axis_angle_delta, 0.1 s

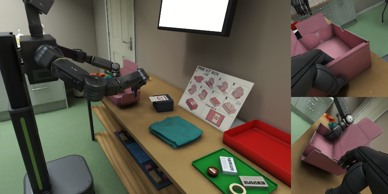R 517 -243 894, 6 22 -97, 25 94 23, 56, tips 12 6 105, 17 74 105, 3 74 105, -11 74 102, -22 72 92. L 505 114 781, -34 -3 -94, 3 100 -4, 2, tips 16 -33 102, 18 -48 105, 1 -47 104, -10 -47 102, -23 -46 92. Base. Camera -6 -1306 1379, 45 80 -40, 87 -49 0

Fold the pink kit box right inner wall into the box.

right position: 0.1 0.2 -2.7; rotation: 0.98 -0.22 0.00 3.7; gripper: 4.7; thumb: 0.1 1.1 -0.1; index: 0.0 -0.5 0.0; middle: 0.0 -0.3 0.0; ring: 0.0 -0.2 0.0; little: -0.1 0.2 -0.1
left position: -0.1 0.1 -0.5; rotation: 0.53 0.73 0.43 0.7; gripper: 0.1; thumb: 0.3 -3.6 -2.6; index: -0.2 2.4 -1.2; middle: 0.2 1.1 -0.6; ring: 0.0 0.5 -0.2; little: 0.1 0.1 0.0
base: 0.0 0.0 0.0
